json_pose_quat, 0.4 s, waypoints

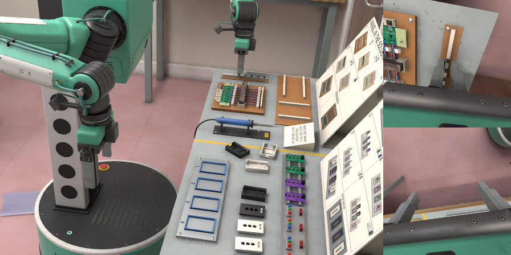R 208 -661 928, 0 0 -100, 0 100 0, 110. L 464 166 815, 0 -11 -99, 2 99 -11, 13. Base. Camera 542 -1580 1621, -12 85 -52, 99 16 3
{"right": {"position": [0.208, -0.661, 0.928], "rotation": [0.001, 0.000, -1.000, -0.001], "gripper": 0.110}, "left": {"position": [0.464, 0.166, 0.815], "rotation": [0.001, -0.008, -0.998, 0.054], "gripper": 0.013}, "base": [0.000, 0.000, 0.000]}

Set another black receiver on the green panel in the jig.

{"right": {"position": [0.208, -0.661, 0.927], "rotation": [0.001, 0.000, -1.000, 0.000]}, "left": {"position": [0.463, 0.166, 0.807], "rotation": [0.001, -0.010, -0.998, 0.054]}}
